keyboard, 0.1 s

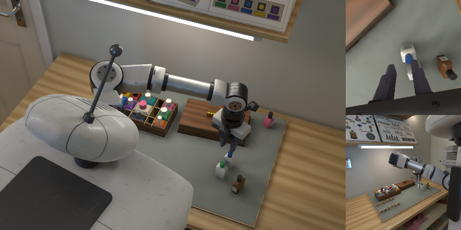R 187 1196 934, 0 100 0, 76 0 -66, 26. Base. Camera 1303, 1 75 66, 100 -1 0

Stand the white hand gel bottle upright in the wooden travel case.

> d3 f2 s1
